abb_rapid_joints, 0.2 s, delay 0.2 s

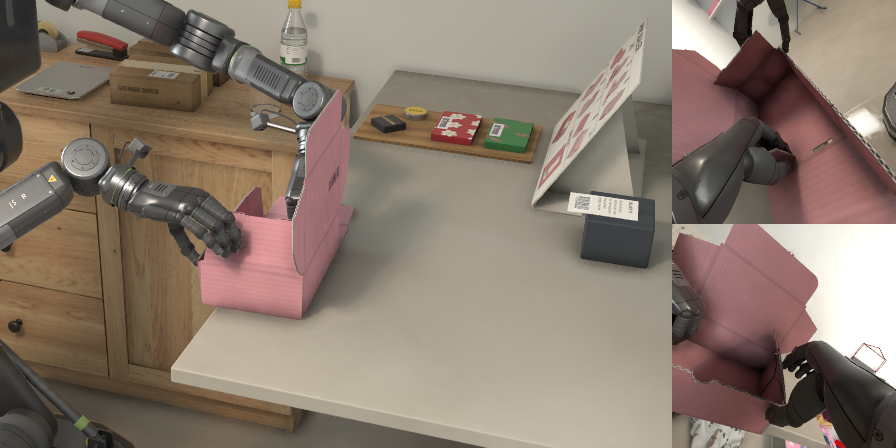R joints 12 20 -42 119 -30 -66 59, 470 -98 931, 54 4 -84, 84 -10 54, 63, tips 14 7 125, 20 83 125, 4 86 125, -12 81 122, -28 85 109. L joints 57 28 -64 64 92 -61 -65, 540 117 857, 8 0 -100, -9 100 -1, 0, tips 14 -40 125, 21 -53 124, 4 -52 125, -13 -52 121, -28 -51 109. Torso joints 362. Base. Camera 997 -1363 1680, -23 86 -46, 96 28 4
T_ROB_R: MoveAbsJ [11.9,20.4,-41.8,118.6,-29.5,-66.2,58.8], vmax, fine, tool0;
T_ROB_R: g_MoveTo 62.8;
T_ROB_R: Set_thumb [14.4,6.7,124.9];
T_ROB_R: Set_index [19.8,82.7,125.5];
T_ROB_R: Set_middle [4.2,86.5,124.8];
T_ROB_R: Set_ring [-12.2,81.2,121.9];
T_ROB_R: Set_little [-27.7,85.5,109.2];
T_ROB_L: MoveAbsJ [57.0,28.1,-63.9,64.0,91.8,-61.4,-65.4], vmax, fine, tool0;
T_ROB_L: g_MoveTo 0.0;
T_ROB_L: Set_thumb [14.2,-39.9,124.5];
T_ROB_L: Set_index [21.0,-52.8,124.2];
T_ROB_L: Set_middle [4.3,-52.3,125.4];
T_ROB_L: Set_ring [-12.7,-52.2,120.9];
T_ROB_L: Set_little [-28.1,-50.7,109.5];
Set_torso [361.9];
Set_base [0.0,0.0,0.0];

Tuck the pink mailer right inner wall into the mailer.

T_ROB_R: MoveAbsJ [11.8,23.6,-43.1,117.4,-30.4,-58.5,59.3], vmax, fine, tool0;
T_ROB_R: g_MoveTo 60.2;
T_ROB_R: Set_thumb [15.4,6.7,124.9];
T_ROB_R: Set_index [20.7,79.3,125.3];
T_ROB_R: Set_middle [4.2,84.5,124.9];
T_ROB_R: Set_ring [-12.2,77.4,121.9];
T_ROB_R: Set_little [-27.6,79.5,109.4];
T_ROB_L: MoveAbsJ [55.7,27.4,-64.2,61.9,92.1,-61.1,-67.6], vmax, fine, tool0;
T_ROB_L: Set_thumb [17.2,-57.3,118.1];
T_ROB_L: Set_index [19.9,-45.8,122.1];
T_ROB_L: Set_middle [4.8,-46.4,123.0];
T_ROB_L: Set_ring [-12.5,-51.2,120.4];
T_ROB_L: Set_little [-28.0,-50.1,109.2];
